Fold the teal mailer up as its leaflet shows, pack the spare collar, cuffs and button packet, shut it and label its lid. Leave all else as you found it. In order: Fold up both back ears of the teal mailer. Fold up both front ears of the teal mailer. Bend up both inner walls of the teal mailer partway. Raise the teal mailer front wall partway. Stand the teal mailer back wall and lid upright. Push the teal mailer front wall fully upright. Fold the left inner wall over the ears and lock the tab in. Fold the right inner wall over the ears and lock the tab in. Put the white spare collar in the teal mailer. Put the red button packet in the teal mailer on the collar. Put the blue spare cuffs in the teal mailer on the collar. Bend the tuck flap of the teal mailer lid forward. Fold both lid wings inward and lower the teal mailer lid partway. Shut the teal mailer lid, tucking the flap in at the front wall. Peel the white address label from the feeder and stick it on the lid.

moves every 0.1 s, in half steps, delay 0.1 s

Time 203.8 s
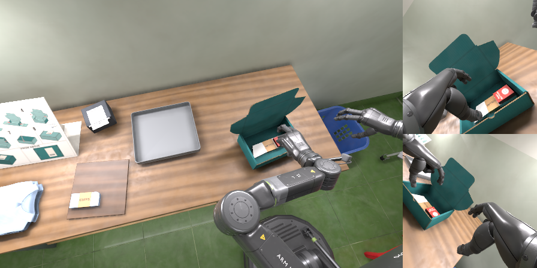C564 R635680343470591528434459563083t515498624i524596626m506596625r490540566l479539559e738663288 L573687328491593536524537410082t515502624i524405625m506405625r490459566l479461560e511636256

L401484439502520499500e402492371
L401482439503520501500e414494360
L401484439503520501500e431496353
L400484441503520501500
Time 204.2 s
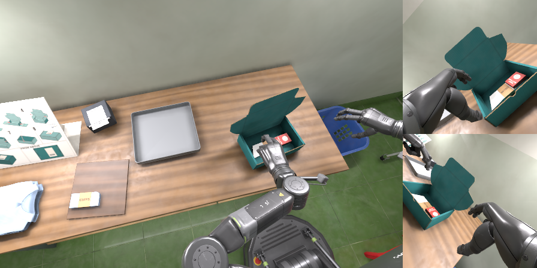C564 R635680343470591528434459563083t515498624i524596626m506596625r490540566l479539559e738663287 L553684316496592538511539408083t515502624i524405625m506405625r490459566l479461560e494634229

L399482440503520501500
L399484440503520501500
L402484440502520499500
L422486455502516499500
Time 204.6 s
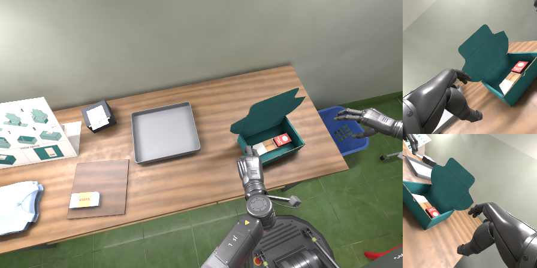C564 R635680342470591528434459563083t515498624i524596626m506596625r490540566l479539559e738663287 L534681304501592540498540408083t515502624i524405625m506405625r490459566l479461560e489636197

L458490475
hold
L501500502
hold
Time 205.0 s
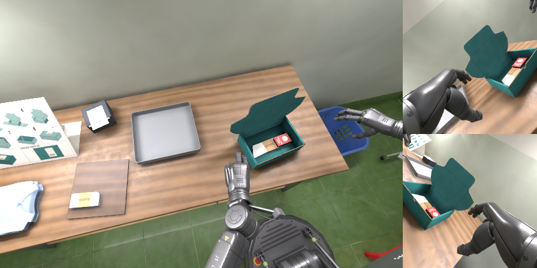C564 R635680342470591528434459563083t515498624i524596626m506596625r490540566l479539559e738663287 L529680300503591541495541409083t515502624i524405625m506405625r490459566l479461560e489637189

B500501500
B501505499
B501514497
B502524494
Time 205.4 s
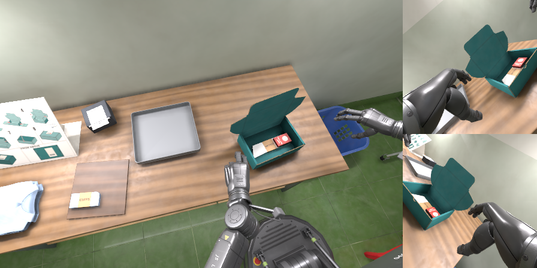C564 R635680342470591528434459563083t515498624i524596626m506596625r490540566l479539559e736663286 L528680300502591541495541409083t515502624i524405625m506405625r490459566l479461560e487637189

B504534492
B505543490
B506551488
B506558486
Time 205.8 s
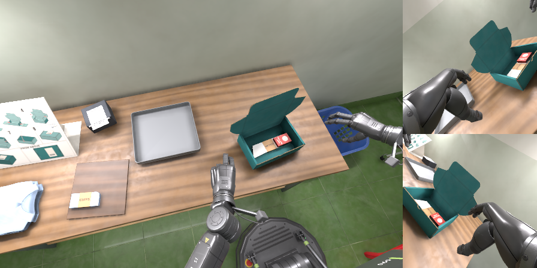C564 R623680338471591529435459564083t515498624i524596626m506596625r490540566l479539559e726663282 L516680299503591541493541409083t515502624i524405625m506405625r490459566l479461560e476637188

B507563485
B508566485
B508568484
B508567484
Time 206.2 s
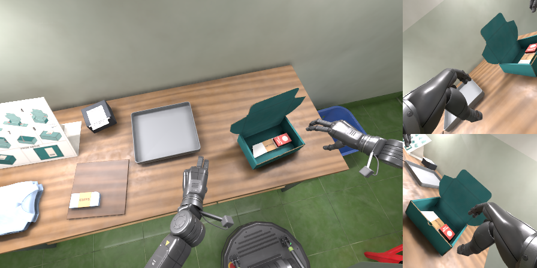C564 R600680330472591530439459567083t515498624i524596626m506596625r490540566l479539559e698663267 L490680296505591540488541409083t515502624i524405625m506405625r490459566l479461560e443637188

B508567484
B507564485
B506559486
B506553488
